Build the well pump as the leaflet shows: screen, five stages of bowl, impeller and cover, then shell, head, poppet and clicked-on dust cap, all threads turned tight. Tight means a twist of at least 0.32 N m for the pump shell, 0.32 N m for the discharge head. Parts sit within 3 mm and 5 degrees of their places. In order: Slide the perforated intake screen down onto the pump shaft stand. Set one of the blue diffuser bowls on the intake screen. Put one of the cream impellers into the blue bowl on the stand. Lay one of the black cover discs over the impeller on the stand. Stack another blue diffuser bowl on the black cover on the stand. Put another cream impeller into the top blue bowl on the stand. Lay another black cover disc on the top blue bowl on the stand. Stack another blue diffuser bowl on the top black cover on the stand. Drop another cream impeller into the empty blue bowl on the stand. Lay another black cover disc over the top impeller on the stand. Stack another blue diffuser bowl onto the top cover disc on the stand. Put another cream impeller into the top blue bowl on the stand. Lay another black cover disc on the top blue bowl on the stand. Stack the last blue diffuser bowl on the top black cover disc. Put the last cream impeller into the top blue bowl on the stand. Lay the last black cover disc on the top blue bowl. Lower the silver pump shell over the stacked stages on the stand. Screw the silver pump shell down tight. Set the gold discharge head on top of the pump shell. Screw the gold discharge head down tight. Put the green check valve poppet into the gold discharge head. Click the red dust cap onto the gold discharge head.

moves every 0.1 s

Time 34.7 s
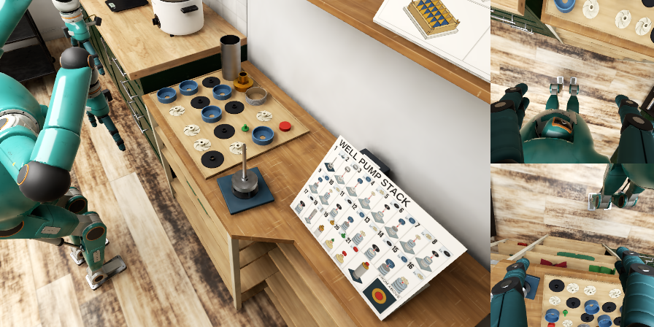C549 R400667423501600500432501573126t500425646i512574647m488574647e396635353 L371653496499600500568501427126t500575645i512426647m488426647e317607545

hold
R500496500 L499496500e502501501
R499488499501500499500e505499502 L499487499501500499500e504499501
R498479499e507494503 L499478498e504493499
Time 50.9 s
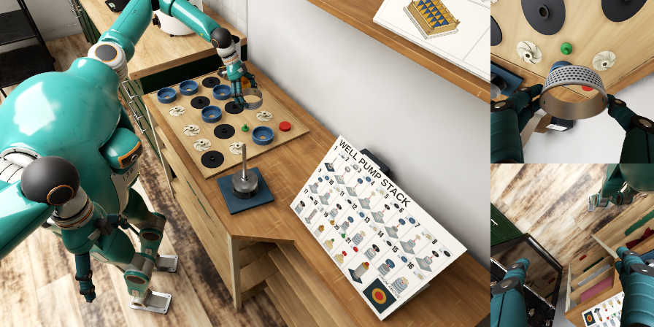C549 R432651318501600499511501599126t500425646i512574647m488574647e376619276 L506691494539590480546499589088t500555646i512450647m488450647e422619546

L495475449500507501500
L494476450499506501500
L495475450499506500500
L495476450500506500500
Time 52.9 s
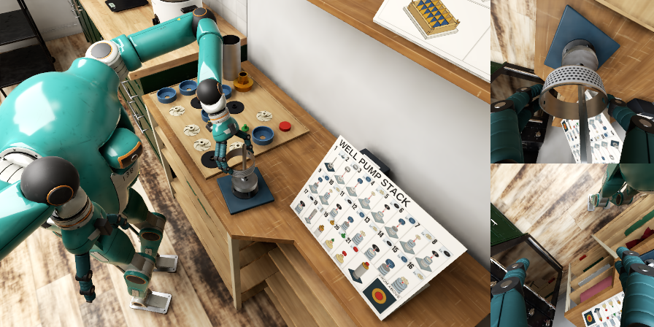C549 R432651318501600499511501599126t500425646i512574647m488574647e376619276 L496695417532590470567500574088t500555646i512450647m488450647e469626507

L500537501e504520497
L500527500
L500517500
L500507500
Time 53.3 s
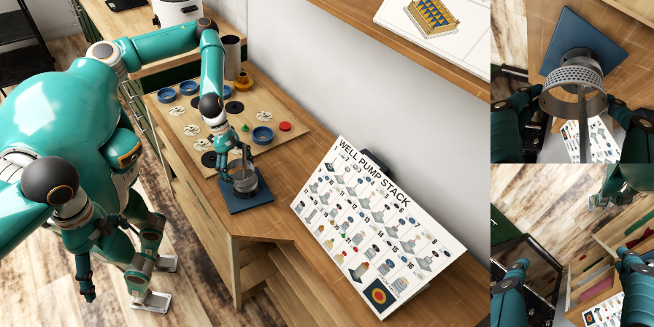C549 R432651318501600499511501599126t500425646i512574647m488574647e376619276 L496706417533590470567500574088t500555646i512450647m488450647e470633506

hold
L500500500
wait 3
L503503501
L506507503
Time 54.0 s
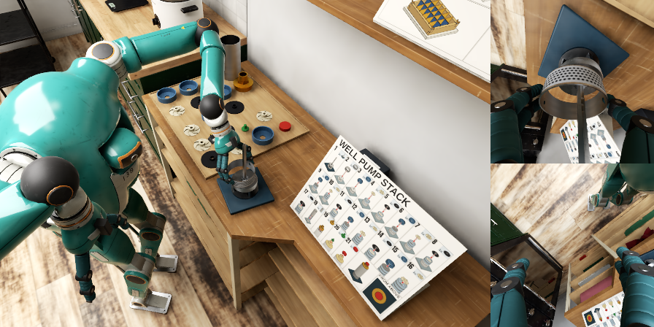C549 R432651318501600499511501599126t500425646i512574647m488574647e376619276 L497707417532590470567500574088t500555646i512450647m488450647e470633506

L508510504499500500500
L508511503499500499500
L505512502
L502511501
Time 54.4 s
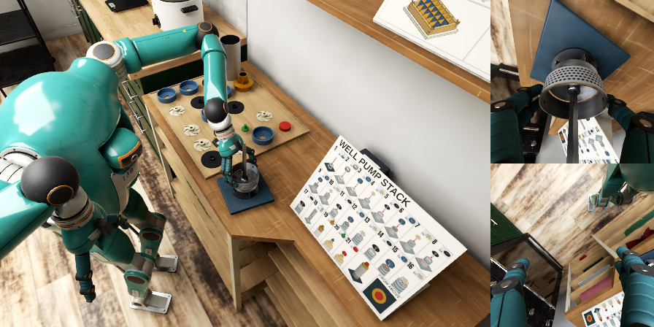C549 R432651318501600499511501599126t500425646i512574647m488574647e376619276 L500712418533589470567500574088t500555646i512450647m488450647e470637506

L500513500
L500515500
L500518500e501508498
L500519500
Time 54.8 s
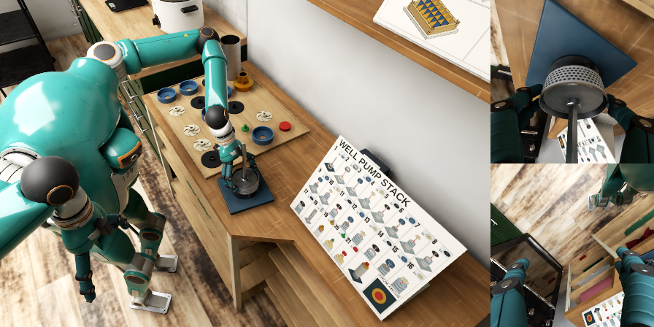C549 R432651318501600499511501599126t500425646i512574647m488574647e376619276 L500719418533589470567500574088t500555646i512450647m488450647e470641506

L500516500
L499513500
L500507500
L500502500
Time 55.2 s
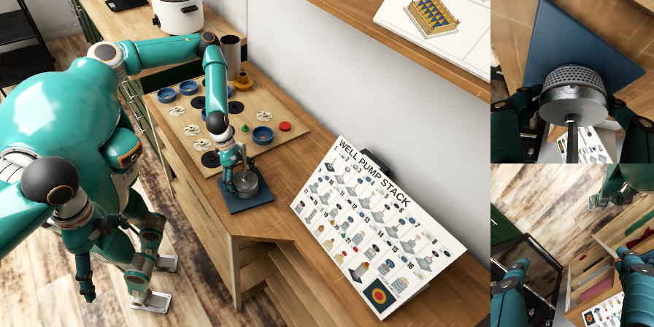C549 R432651318501600499511501599126t500425646i512574647m488574647e376619276 L500723418533589470567500574088t500555646i512450647m488450647e471644505

hold
L500501500
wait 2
Lt500491501i500506500m500508500
Lt500497500i500502500m500503500
Lt500501500i500499500m500499500
Lt500502500i500498500m500498500
Lt500503500i500496500m500497500
Lt500504500i500495500m500496500
Lt500505500i500493500m500492500
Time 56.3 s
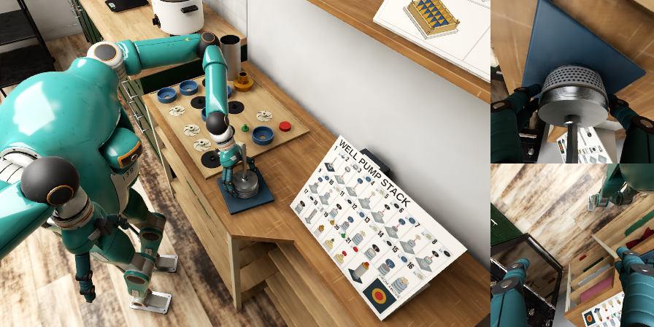C549 R432651318501600499511501599126t500425646i512574647m488574647e376619276 L500723418533589470567500574095t500559645i512446647m488447647e471644505

Lt500503500i500494500
hold
hold
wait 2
L500499500
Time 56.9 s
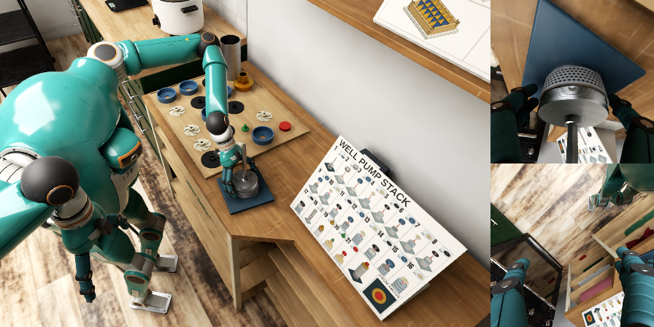C549 R432651318501600499511501599126t500425646i512574647m488574647e376619276 L500723418533589470567500574104t500562646i512441647m488441647e471644505

L500494500
L500486500500500501500t500499500
L500474500501500502500e501480500
L500464500502500502500e501472499
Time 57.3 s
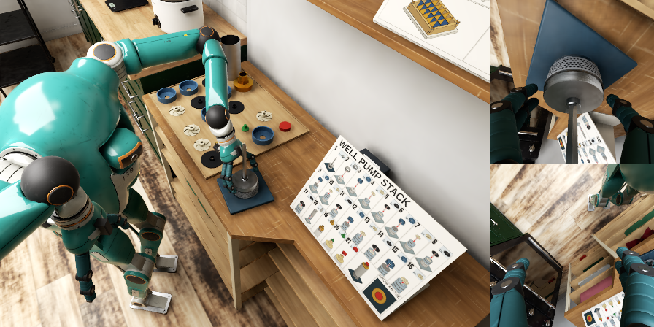C549 R432651318501600499511501599126t500425646i512574647m488574647e376619276 L500715418532590470567501574104t500561645i512441647m488441647e471640505

L500457500503500502500
L500454499503500503500
L501454500505500506500
L502456499507500508500
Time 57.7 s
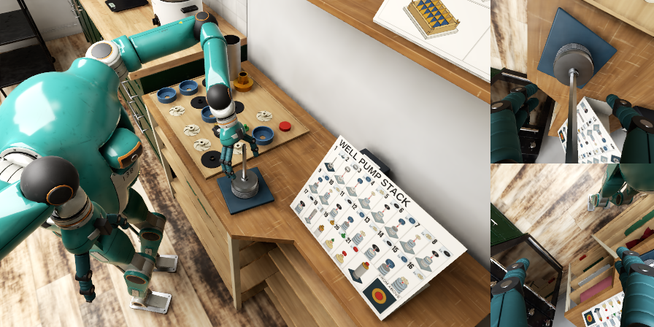C549 R432651318501600499511501599126t500425646i512574647m488574647e376619276 L500696418526594476567500574103t500561645i512441647m488441647e470628504

L502460498509500509500
L502464498510500511500e504476478
L502468499510500512500
L502470499510500512500
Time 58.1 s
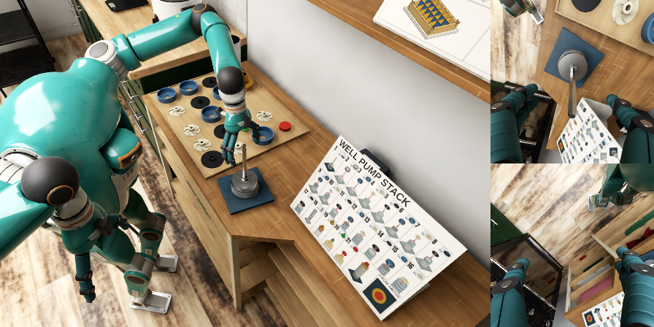C549 R432651318501600499511501599126t500425646i512574647m488574647e376619276 L500681418511599490567500574103t500561645i512441647m488441647e471618496

L502474499510500511500
L502479499508500509500
L501487499
L500495500502499501500
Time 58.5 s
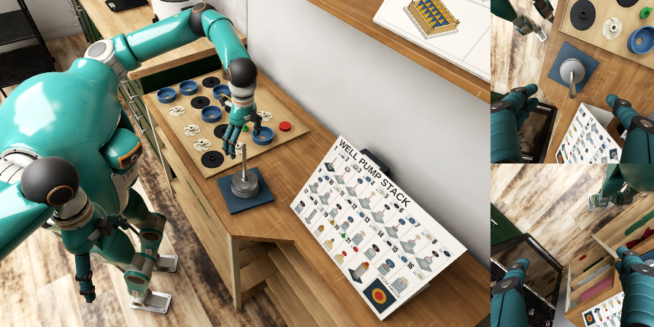C549 R432651318501600499511501599126t500425646i512574647m488574647e376619276 L501673418500600499567500574103t500561645i512441647m488441647e473614488

hold
L500500500500500500500
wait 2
L495499505
L488498512
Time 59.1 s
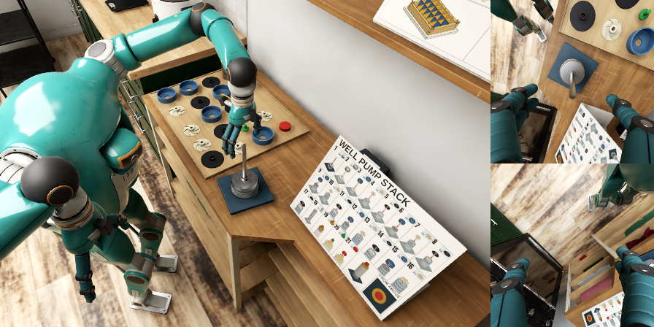C549 R432651318501600499511501599126t500425646i512574647m488574647e376619276 L500673419500600500567500574103t500561645i512441647m488441647e472614488

L478497523
L473498533499498500500
L482507541498495498500
L496518547497493496500
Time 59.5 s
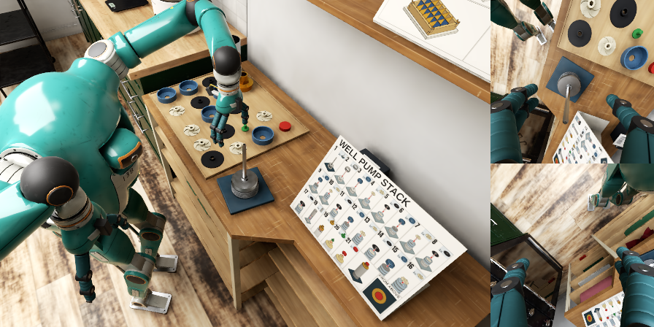C549 R432651318501600499511500599126t500425646i512574647m488574647e376619276 L491673432502600498565500576103t500561645i512441647m488441647e467613504

L510526546496492495500
L519529543495490494500
L523530542496490493500e479512532
L522530542496490493500e479510528
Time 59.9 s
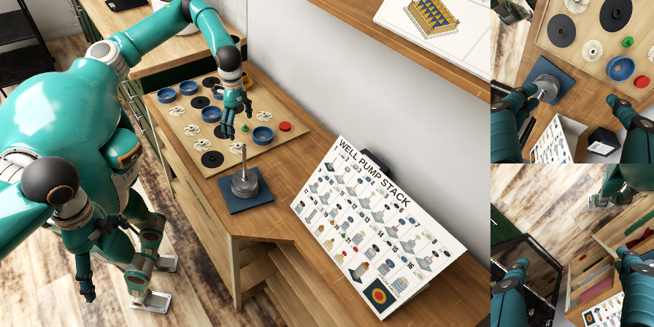C549 R432651318501600499511500599126t500425646i512574647m488574647e376619276 L498685450512599493554500584103t500561645i512441647m488441647e458618521

L522530542496490493500
L522531542497490493500
L523529542497490492500
L522531540497490492500
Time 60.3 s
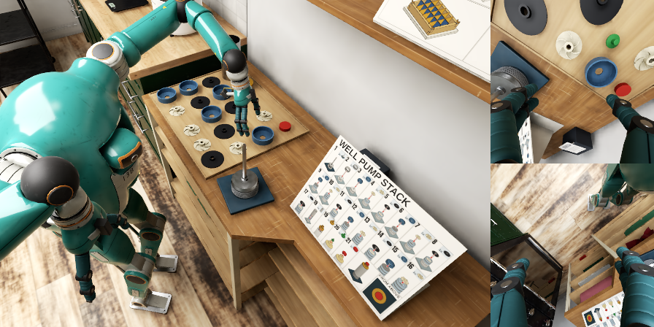C549 R432651318501600499511501599126t500425646i512574647m488574647e376619276 L508698468523597490540500591103t500561645i512441647m488441647e450624531

L520534537497491493500
L517536531498493494500
L510533520499495496500
L504527508
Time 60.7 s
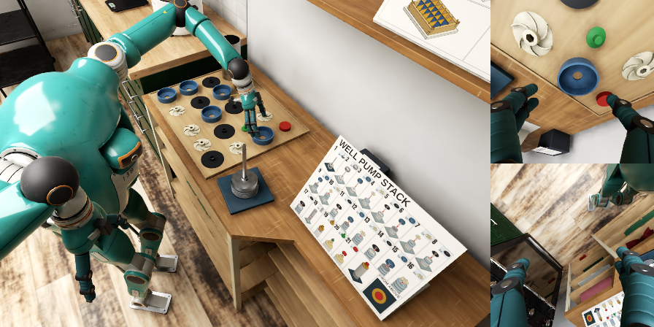C549 R432651318501600499511501599126t500425646i512574647m488574647e376619276 L515711481531594490531500595103t500561645i512441647m488441647e447630535

L501515501
L500505500e502499498
L500500500
hold
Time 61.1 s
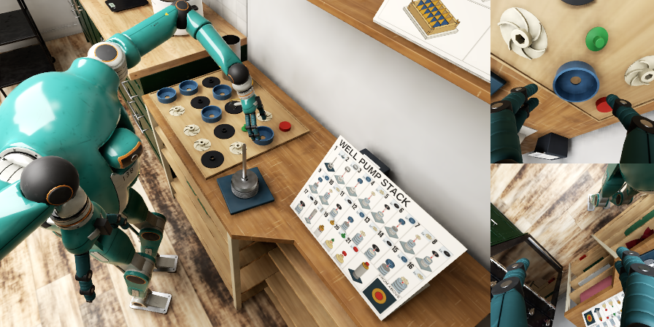C549 R432651318501600499511501599126t500425646i512574647m488574647e376619276 L516716482532594490530500595103t500561645i512441647m488441647e447631534

hold
L500501500
L500500500
hold
L501500500
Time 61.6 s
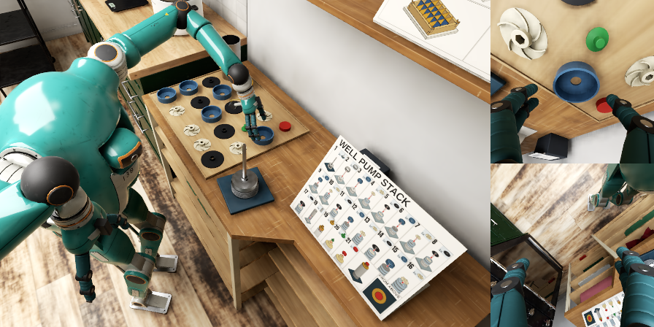C549 R432651318501600499511501599126t500425646i512574647m488574647e376619276 L516717481532594490530500595103t500561645i512441647m488441647e448631534

L503504501
L504510502
L506517503
L508521503
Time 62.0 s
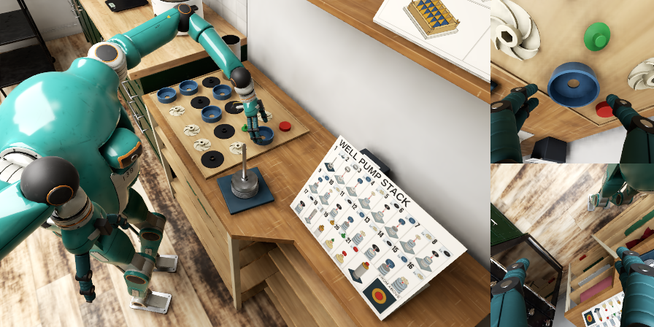C549 R432651318501600499511501599126t500425646i512574647m488574647e376619276 L518722482532594490530500595103t500561645i512441647m488441647e449633533

L506520502
L502517501
L500509500
hold
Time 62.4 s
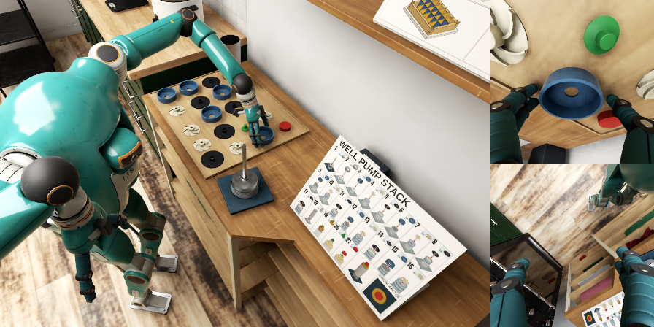C549 R432651318501600499511501599126t500425646i512574647m488574647e376619276 L519728483532594490530500595103t500561645i512441647m488441647e451637532

L500500500
L500501500
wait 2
Lt500492500i500508500m500508500
Lt500488500i500511500m500512500
Lt500489500i500511500m500512500
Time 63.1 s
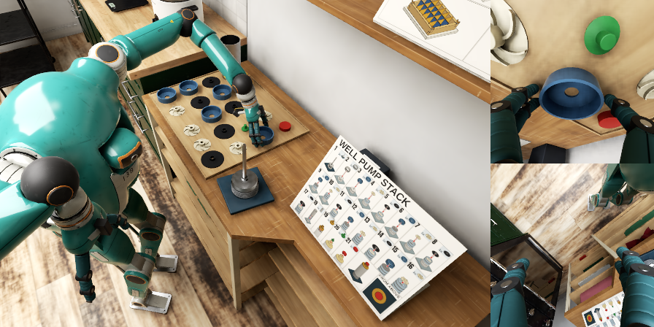C549 R432651318501600499511501599126t500425646i512574647m488574647e376619276 L519728483532594489530501595093t500555646i512444647m488446647e451637532

Lt500493500i500512500m500510499
Lt500501500i500505500m500499500
Lt500508500i500505500m500499500
Lt500502500i500502500m500503500
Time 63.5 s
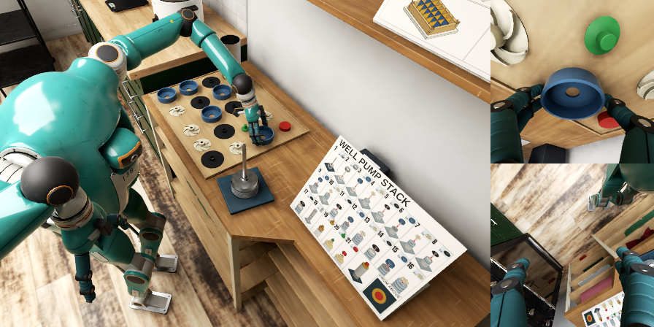C549 R432651318501600499511501599126t500425646i512574647m488574647e376619276 L519728483532594489530501595086t500553646i512450646m488450647e451637532

Lt500493500i500508500m500509500
Lt500485500i500512500m500514500
Lt500485500i500513500m500513500
L500498500t500485500i500513500m500514499
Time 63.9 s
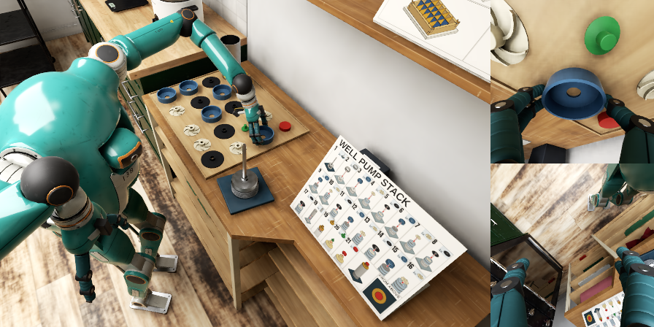C549 R432651318501600499511501599126t500425646i512574647m488574647e376619276 L519728483532594489530501595081t500552646i512454646m488454647e451637532

L500494500
L501486500
L501478500i500510499
L499470496500501499500
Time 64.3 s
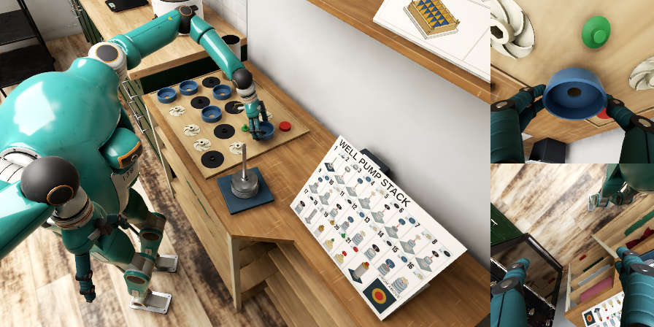C549 R432651318501600499511501599126t500425646i512574647m488574647e376619276 L519721483532594490530500595081t500553646i512455646m488455646e450635533

L497462489500503500500e496481501
L494459480500505500500e498480499
L492460471500508500500
L490462466500509500500
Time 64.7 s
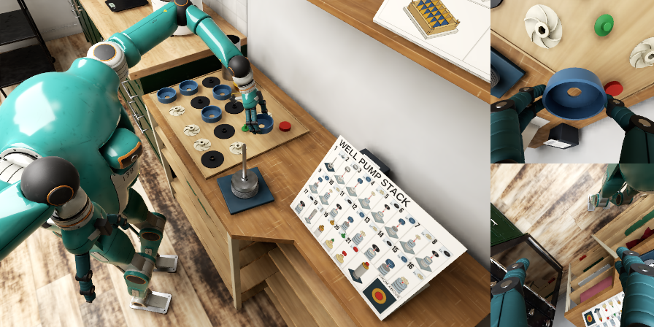C549 R432651318501600499511501599126t500425646i512574647m488574647e376619276 L516704473532594487539500592081t500553646i512455646m488455646e448627533

L490462464500509500500
L490463464500509501500
L490463464500510501500
L490462464500510500500
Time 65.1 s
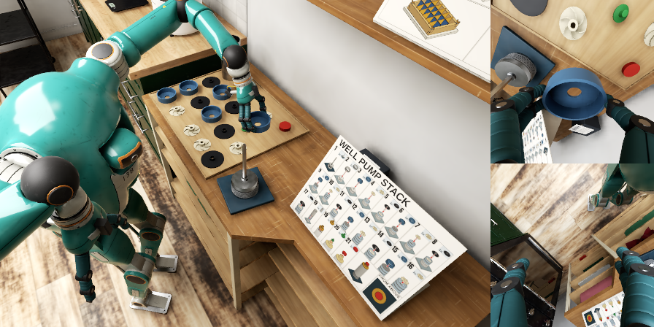C549 R432651318501600499511501599126t500425646i512574647m488574647e376619276 L512688458529594483551500586081t500553646i512455646m488455646e452622529

L491462464500510500500e510484485
L490463463500510500500e512483481
L490464462500509500500
L489470460500508500500
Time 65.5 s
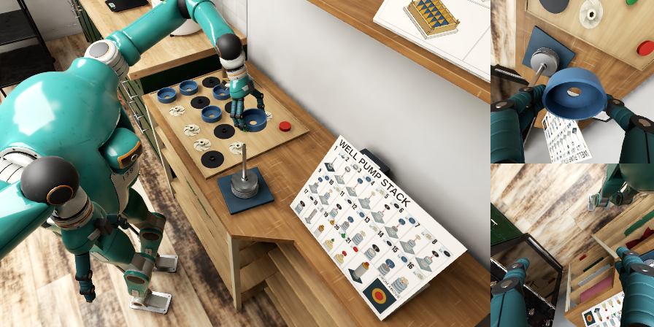C549 R432651318501600499511501599126t500425646i512574647m488574647e376619276 L507672442527594479562500578081t500553646i512455646m488455646e456616521

L488475457500506500500
L488483456500505500500
L488492457
L490498464
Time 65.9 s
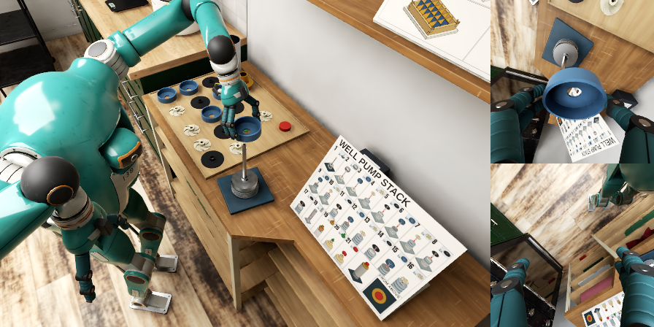C549 R432651318501600499511501599126t500425646i512574647m488574647e376619276 L501666423526594478567499574081t500553646i512455646m488455646e464612509

L493500475499501500500e509496481
L496500485e504496489
hold
L500500499
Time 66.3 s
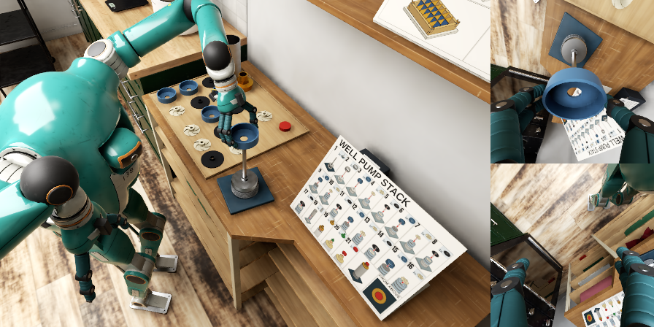C549 R432651318501600499511501599126t500425646i512574647m488574647e376619276 L500666418526594477568500574081t500553646i512455646m488455646e466611503

hold
hold
L500500500
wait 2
L500506499501500501500
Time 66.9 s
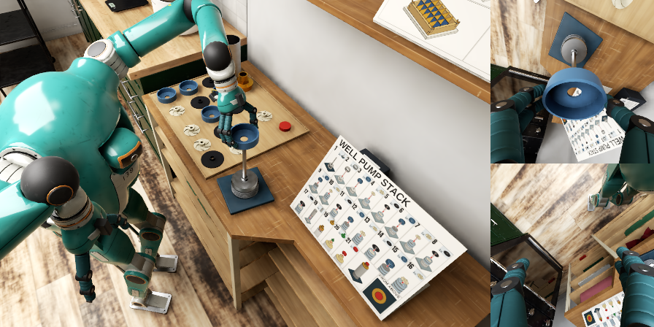C549 R432651318501600499511501599126t500425646i512574647m488574647e376619276 L500666418525594477568500574081t500553646i512455646m488455646e466611504

L500515498
L500528499500499501500
L500538500
L500544500
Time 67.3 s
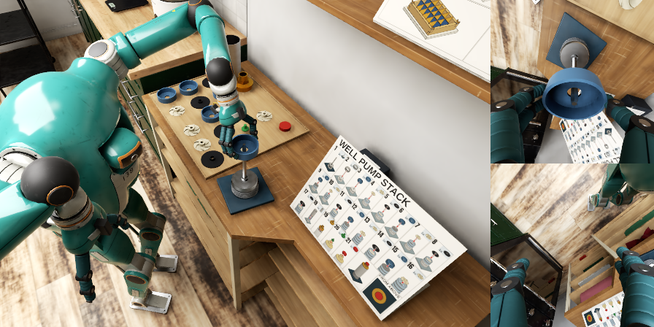C549 R432651318501600499511501599126t500425646i512574647m488574647e376619276 L500677417524594477567500574081t500553646i512455646m488455646e468616503

L500546499
L500546499e507520497
L500545500
L500542501
